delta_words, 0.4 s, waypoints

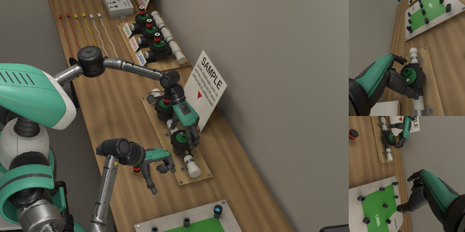R -1 1071 853, 41 87 -28, 56 0 83, 56, tips 15 -2 124, 15 95 125, 6 43 74, -10 40 66, -21 39 59. L 68 1217 1175, -1 100 1, -63 -1 77, 96, tips 16 12 123, 24 -106 124, 6 -106 126, -10 -40 63, -22 -39 58. Base. Camera 1317, 2 69 72, 100 -3 0

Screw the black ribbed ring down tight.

R right 0 open 1t500500500i500500500m500500499r500500500l500500499 L down 1 ccw 45 close 1t500500500i500500500m500500500r500500503l501500502 B500500500
